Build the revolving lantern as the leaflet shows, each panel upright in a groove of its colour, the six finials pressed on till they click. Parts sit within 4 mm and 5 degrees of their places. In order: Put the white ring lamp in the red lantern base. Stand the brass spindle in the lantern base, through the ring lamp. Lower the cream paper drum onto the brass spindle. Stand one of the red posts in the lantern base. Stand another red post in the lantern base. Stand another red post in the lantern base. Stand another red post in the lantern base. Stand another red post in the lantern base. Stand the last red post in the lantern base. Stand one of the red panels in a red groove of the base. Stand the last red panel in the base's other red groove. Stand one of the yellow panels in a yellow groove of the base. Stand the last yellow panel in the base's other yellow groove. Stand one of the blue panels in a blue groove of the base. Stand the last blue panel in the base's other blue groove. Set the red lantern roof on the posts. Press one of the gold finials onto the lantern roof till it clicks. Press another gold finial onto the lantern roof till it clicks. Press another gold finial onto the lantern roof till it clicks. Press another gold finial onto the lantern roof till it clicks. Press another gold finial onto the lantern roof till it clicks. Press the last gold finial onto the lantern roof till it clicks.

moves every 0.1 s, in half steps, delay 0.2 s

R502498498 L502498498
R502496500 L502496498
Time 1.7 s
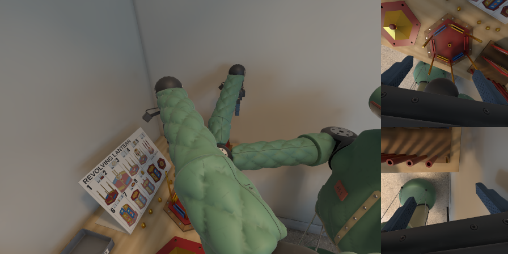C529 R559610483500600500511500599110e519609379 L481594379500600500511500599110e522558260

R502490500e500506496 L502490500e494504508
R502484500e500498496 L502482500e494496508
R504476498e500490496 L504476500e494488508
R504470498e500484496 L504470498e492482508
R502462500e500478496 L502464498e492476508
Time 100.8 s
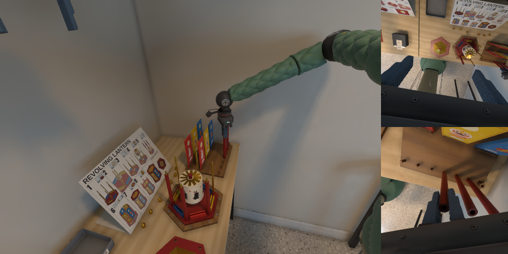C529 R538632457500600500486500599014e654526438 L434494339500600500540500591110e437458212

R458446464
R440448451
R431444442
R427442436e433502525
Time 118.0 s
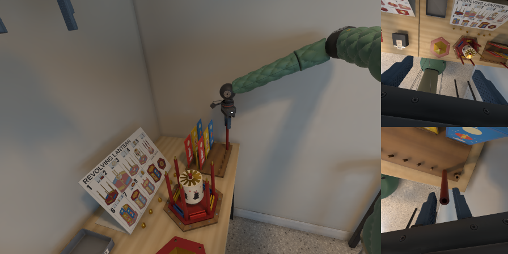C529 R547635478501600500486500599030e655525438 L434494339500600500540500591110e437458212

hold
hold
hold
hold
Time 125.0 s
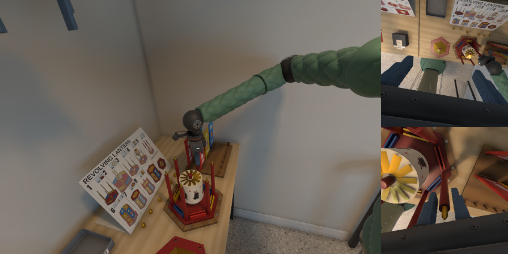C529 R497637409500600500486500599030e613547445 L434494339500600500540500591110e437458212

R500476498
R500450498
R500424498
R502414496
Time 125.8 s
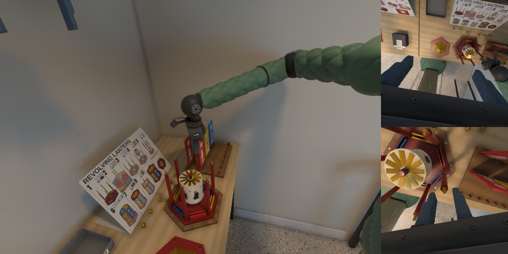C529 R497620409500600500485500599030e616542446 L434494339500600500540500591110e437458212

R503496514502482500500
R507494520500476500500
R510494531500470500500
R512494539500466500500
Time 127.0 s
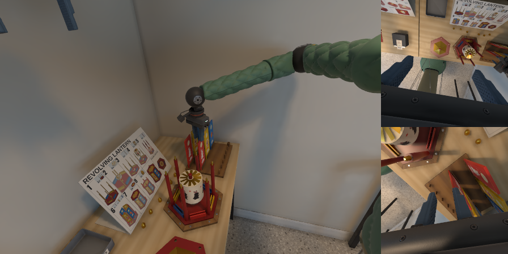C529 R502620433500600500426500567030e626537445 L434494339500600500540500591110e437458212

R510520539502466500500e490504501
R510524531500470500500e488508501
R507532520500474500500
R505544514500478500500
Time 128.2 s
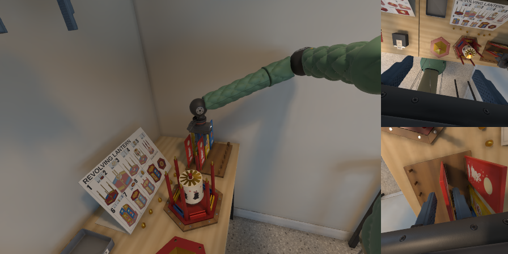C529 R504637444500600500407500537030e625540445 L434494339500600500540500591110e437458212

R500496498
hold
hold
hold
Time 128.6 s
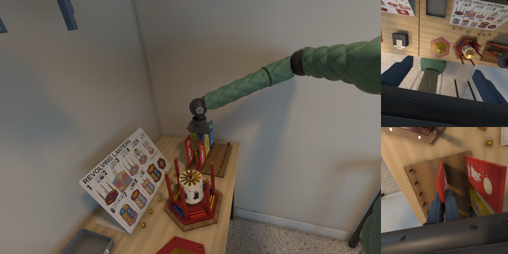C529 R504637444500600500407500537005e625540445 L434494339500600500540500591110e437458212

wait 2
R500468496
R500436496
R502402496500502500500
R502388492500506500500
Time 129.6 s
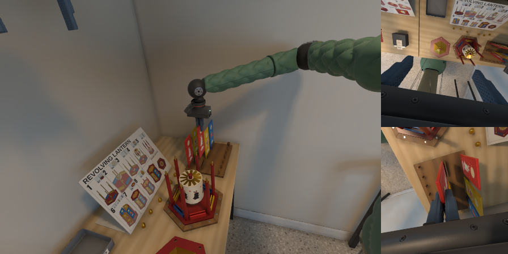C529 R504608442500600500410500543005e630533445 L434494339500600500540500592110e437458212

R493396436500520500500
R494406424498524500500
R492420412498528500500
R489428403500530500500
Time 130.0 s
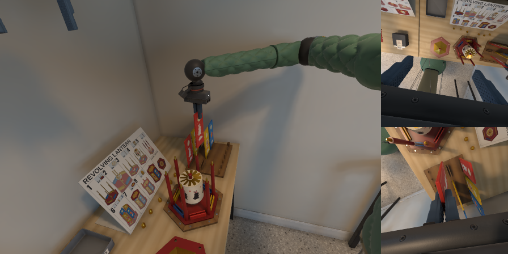C529 R503587430500600500417499556005e629530445 L434494339500600500540500592110e437458212

R487442391500530498500
R488454389498530500500e436502507
R488466381498532500500e432506507
R488476381500532500500e426506506
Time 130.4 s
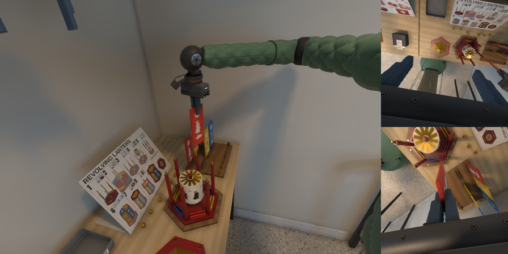C529 R500575409500600500431500572005e621529446 L434494339500600500540500591110e437458212

R486488379500532500500
R486496379500534500500
R488504379498536500500
R488514381498536500500
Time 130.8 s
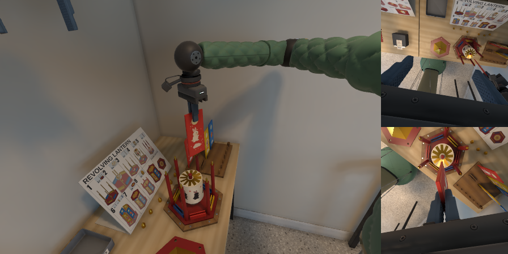C529 R497573386500600501449499586005e606531447 L434494339500600500540500591110e437458213

R487522391498536500500
R491528407500534500500
R495532438500526500500
R500540464500518500500e472520495
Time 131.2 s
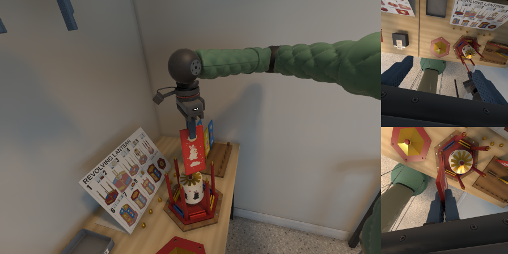C529 R495576366500600500470500595005e592535446 L434494339500600500540500591110e437458213

R501562488e494524496
R502588496e504538496
R502610498e506550494
R500614496500502502500e504550492
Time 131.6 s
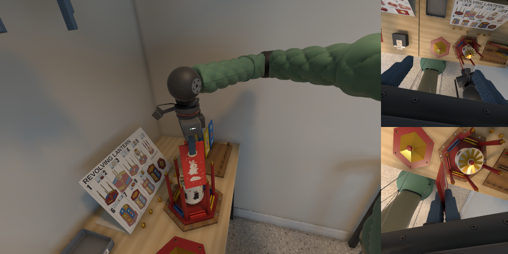C529 R494588360501600500480500598005e586539445 L434494339500600500540500591110e437457213

R500614496e504548492
R500608498500500500500e502546492
R500588502e498536492
R498562510
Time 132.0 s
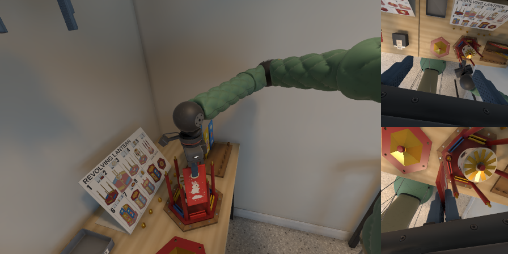C529 R494614360500600500481500598005e588551443 L434494339500600500540500592110e437458213

R497544518
R497538524
R497528518
R500524510
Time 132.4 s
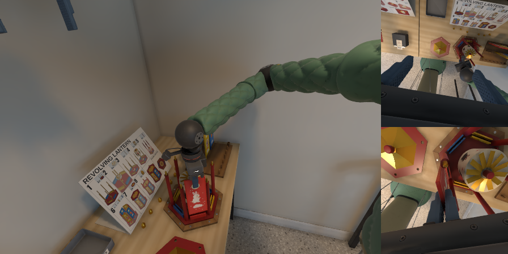C529 R494626363500600500481500598005e590554443 L434494339500600500540500591110e437457213

R500514502
hold
hold
hold
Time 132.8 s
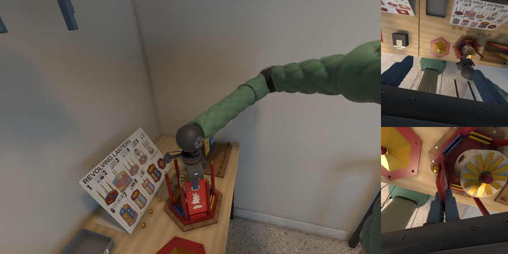C529 R493630365500600500481500598005e590555443 L434494339500600500540500591110e437457213

hold
R500502498
R500506498
R500508498
R500508496
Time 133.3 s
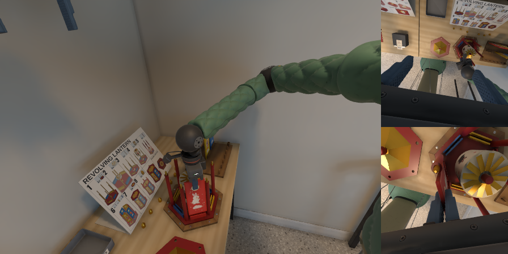C529 R493630365500600500481500598005e590556443 L434494339500600500540500591110e437457213

R500508496
R500510496
R502510498
R502510498
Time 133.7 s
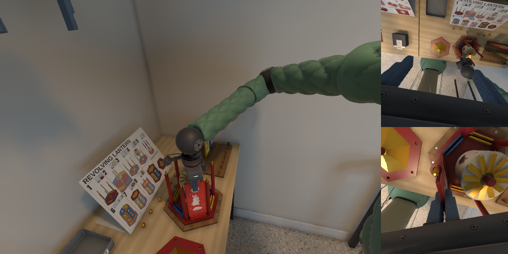C529 R493632365500600500481500598005e590557442 L434494339500600500540500591110e437457213

R502508498
R502508498
R500508498
R500506496
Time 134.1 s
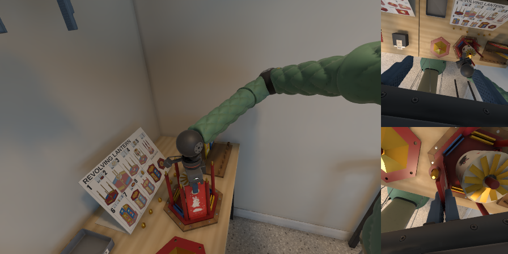C529 R493635365500600500481500598005e590558442 L434494339500600500540500591110e437457213

R500502496
hold
hold
R502496498
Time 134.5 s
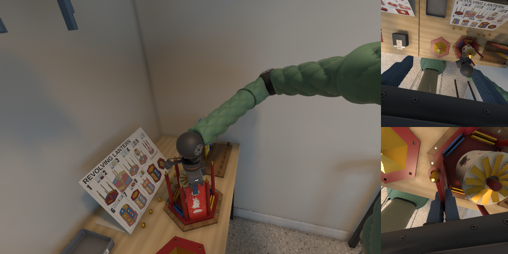C529 R493636365500600500481500598005e590558442 L434494339500600500540500591110e437457213

hold
hold
R500496496
R500496496502500500510
R500498496502500500504
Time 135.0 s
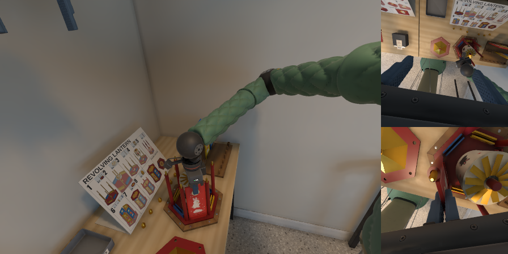C529 R493636365500600500481500598005e590558442 L434494339500600500540500591110e437457213

R502498496500500500500
hold
R502496498
hold
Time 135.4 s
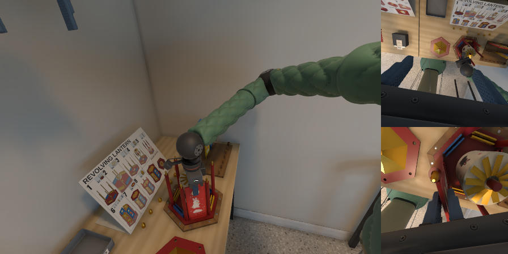C529 R493636365500600500481500598008e590558442 L434494339500600500540500591110e437457213

R500494498
R500488498
R502480498
R502476496
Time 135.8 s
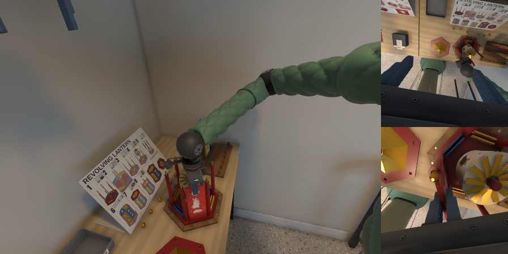C529 R493636365500600500481500598008e590558442 L434494339500600500540500591110e437457213

R502476496
R502474496
R502474498
R500472498
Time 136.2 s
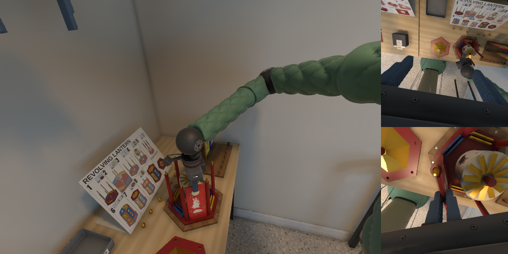C529 R493631365500600500481500598008e590556442 L434494339500600500540500591110e437457213

R500470498
R500466496
R502466496
R502478496
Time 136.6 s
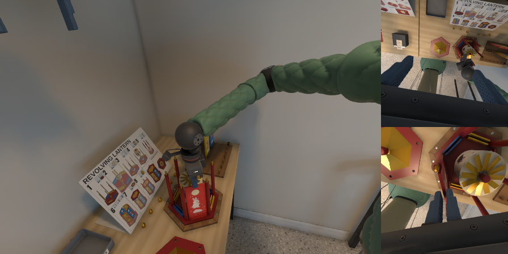C529 R493626365500600500481500598008e591555443 L434494339500600500540500591110e437457213

hold
hold
hold
hold
hold
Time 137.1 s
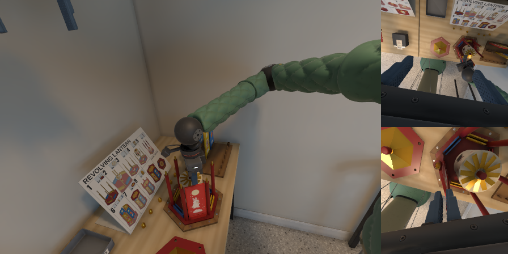C529 R493623365500600500481500598008e591554443 L434494339500600500540500591110e437457213

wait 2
R499494512500490500522
R498490532500480500500
R497482566500472502500
R495476592500466502500e542462510
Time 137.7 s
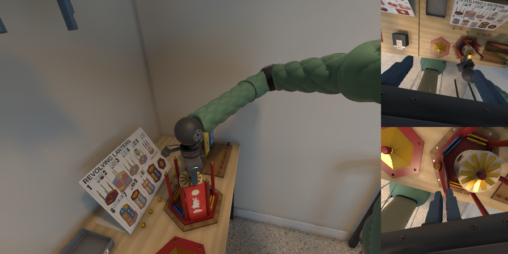C529 R493623367500600500476500597023e592552444 L434494339500600500540500591110e437457213

R495472608500464500500
R495474610500466500500
R494478614502466500500
R492480612502468500500
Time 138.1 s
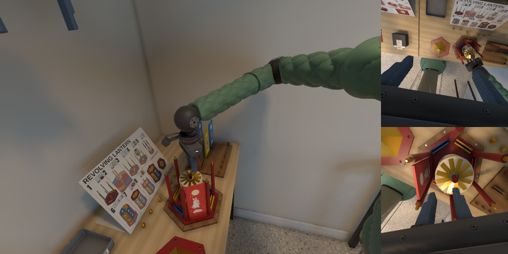C529 R492619386500600500454500589030e603545446 L434494339500600500540500591110e437457213

R493482610502468500500
R492486612502468500500
R494490612500468500500e506488500
R494494614500468500500e502486502
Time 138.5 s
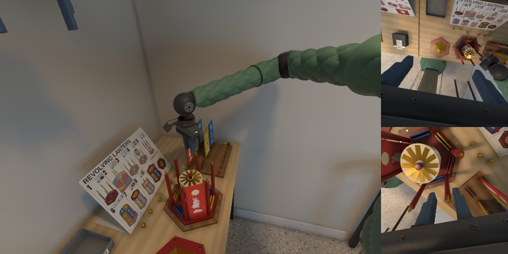C529 R490615410500600500435500576030e610541446 L434494339500600500540500592110e437458212

R494502614502466500500
R493514610502464502500
R493528600502466502500
R496544584502468500500
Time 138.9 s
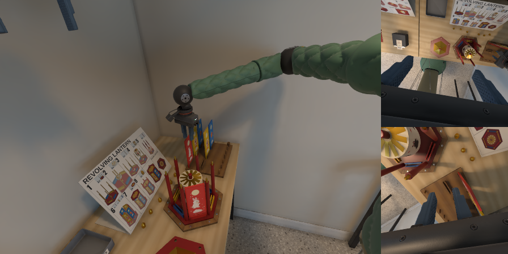C529 R489615431500600500421500561030e613538446 L434495339500600500540500592110e437458212

R497562558502474500500
R498572532502480500500
R500572510
R500556500
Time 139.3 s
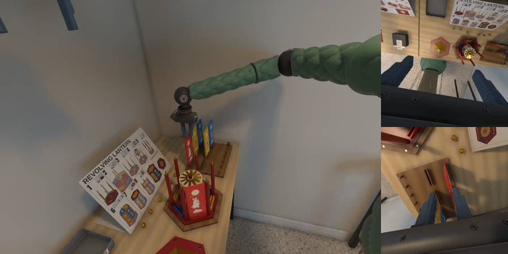C529 R487627450500600500409500540030e611542446 L434494339500600500540500591110e437458212

R502530496
R502508496
hold
hold
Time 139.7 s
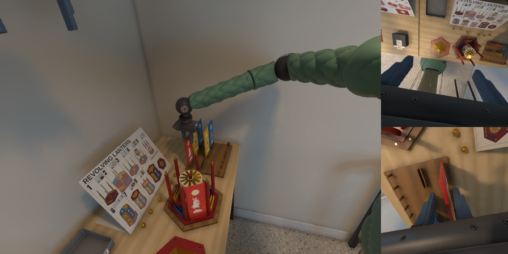C529 R487637451500600500407500538030e609545446 L434494339500600500540500591110e437458212

hold
hold
R500496498500498500470
hold
R502496498500500500500
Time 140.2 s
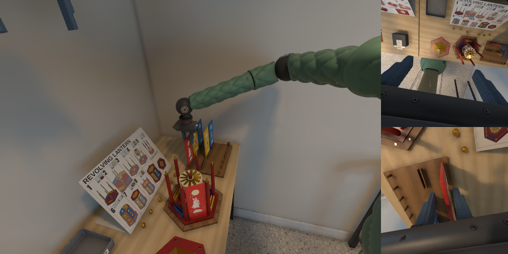C529 R487637451500600500407500538030e609545446 L434494339500600500540500591110e437458212

R502496496
hold
hold
hold
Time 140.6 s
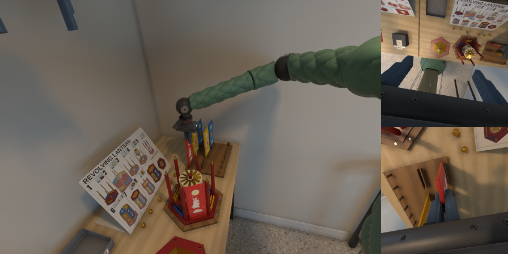C529 R487637451500600500407500537005e609545446 L434494339500600500540500591110e437458212

hold
R500468498
R500444498e492488502
R502436498500502500500e494484502
R502452494500506500500e490490501
R502470490500510500500
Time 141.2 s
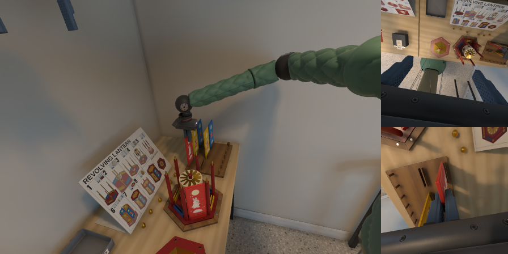C529 R487630451500600500407500538005e611542446 L434494339500600500540500591110e437457212

R499482484500514500500
R497486474500522500500
R498484460500530500500
R497480446500536500500
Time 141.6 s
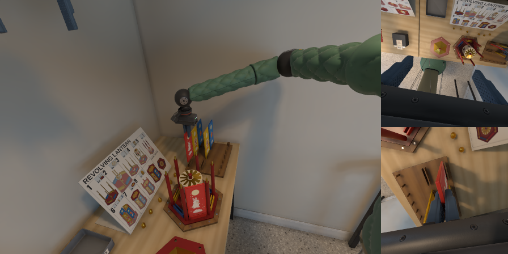C529 R487625450500600500410500543005e611540446 L434494339500600500540500592110e437457212

R497478440500540500500
R497476434500540500500
R497476432500540500500
R495478432500540500500
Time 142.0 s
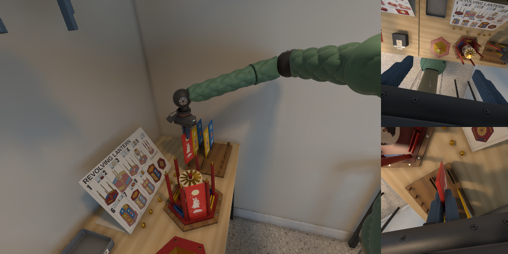C529 R486622440500600500423500564005e611541446 L434494339500600500540500591110e437457212

R495482434498540500500
R495484434498540500500e472504501
R495486436500538500500
R497488446500534500500
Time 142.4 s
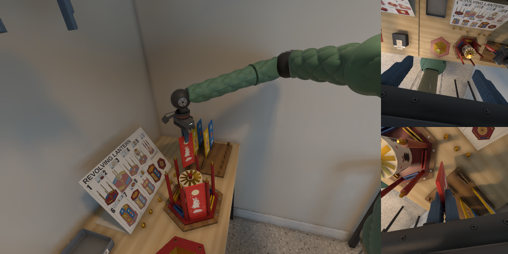C529 R485618425500600500448500585005e608541446 L434494339500600500540500592110e437458212

R498496454500530500500
R500504468500524500500
R501512476500520500500
R501522478500516500500
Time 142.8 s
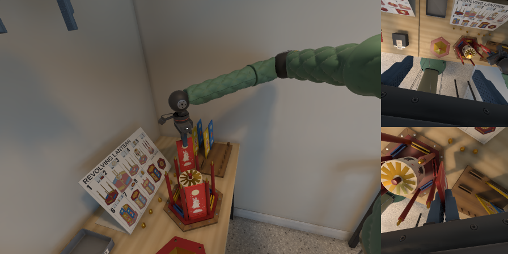C529 R484617415500600500469500595005e605542446 L434494339500600500540500591110e437458212

R503532474500514500500
R503536470500508500500
R505534470
R505528476
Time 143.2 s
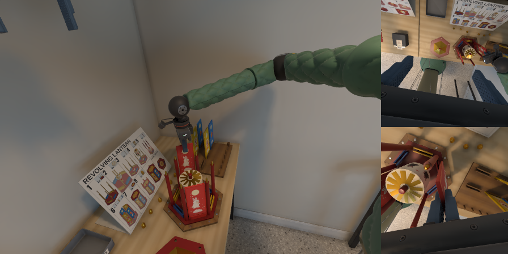C529 R484623411500600500480500598005e604545446 L434494339500600500540500591110e437458213

R505524484
R502514492
hold
hold
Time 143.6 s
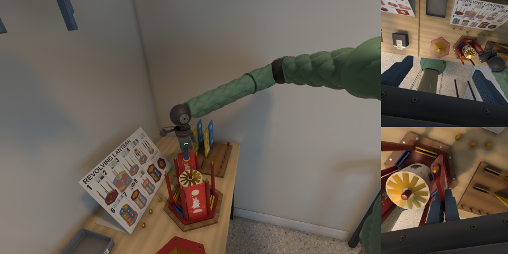C529 R485630407500600500480500598005e603548445 L434494339500600500540500592110e437458212

hold
hold
hold
R500494496
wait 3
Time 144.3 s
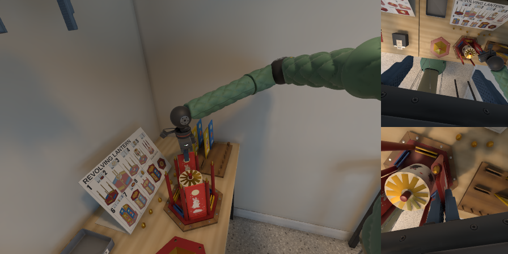C529 R485630407500600500480500598005e603548445 L434494339500600500540500591110e437458212

R502498498500502500500
R500504498
R500508498
R500508498
R500508498
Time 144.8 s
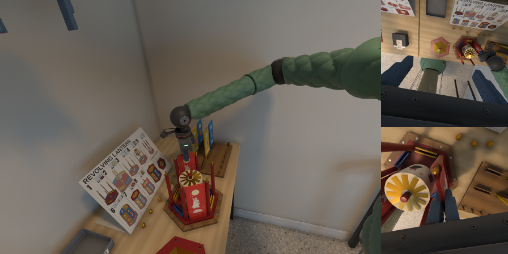C529 R485631407500600500481500598005e603548445 L434494339500600500540500591110e437458213

R502508496
R502508496
R502508498
R500510498
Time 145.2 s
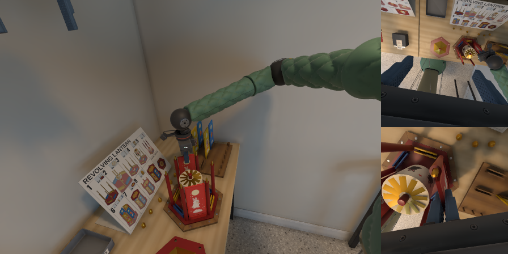C529 R485633407500600500481500598005e602549445 L434494339500600500540500591110e437458213

R500510498
R500508496
R502506496
R502504496
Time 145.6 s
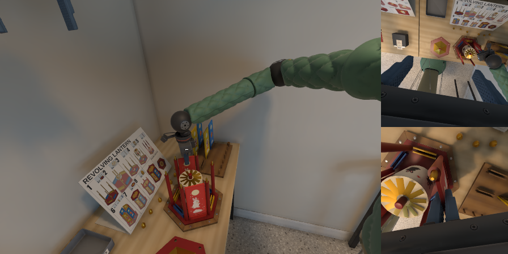C529 R485636407500600500481500598005e602550445 L434494339500600500540500591110e437458212

hold
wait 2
R500496498
hold
hold
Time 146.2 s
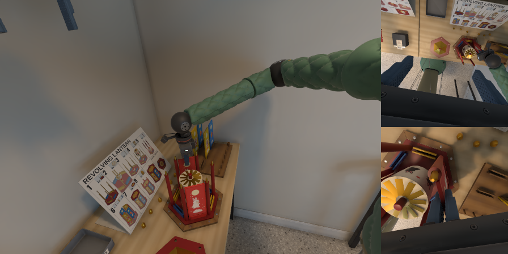C529 R485636407500600500481500598005e602550445 L434494339500600500540500592110e437458213

R502496496
R502496496500500500510
R502496496500500500504
hold
